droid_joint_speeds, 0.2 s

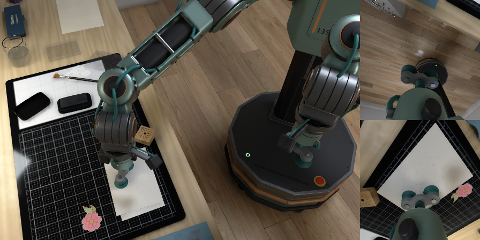R joints 111 5 -31 55 -42 -48 96, 687 -396 36, 5 -2 -100, 98 21 4, 0. L joints 134 -14 44 71 44 -57 144, 563 -48 187, 0 -2 -100, -62 -79 1, 40. Torso joints 515. Camera 992 -118 784, -55 -24 -80, -40 91 0

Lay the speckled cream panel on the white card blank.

[-0.25, 0.12, 0.21, -0.37, 0.00, -0.34, -0.03, 1.00, 0.01, 0.02, 0.01, 0.02, 0.00, 0.01, 0.00, 0.00, 0.001]
